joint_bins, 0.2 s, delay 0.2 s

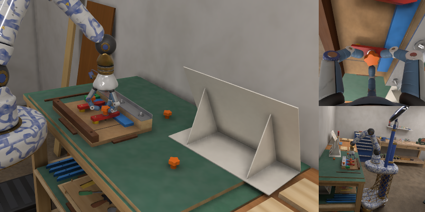R joints -30 25 -44 122 26 42 -9, 435 -51 75, 1 0 -100, 93 -38 1, 43, tips 0 -29 133, 26 15 132, -26 15 132. Torso joints 531. Base. Camera -132 -1052 593, 59 71 -39, 79 -61 8

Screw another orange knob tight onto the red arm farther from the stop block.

147 123 151 128 114 125 55 78 128 128 128 128 128 128 128 128 128 128 128 128 128
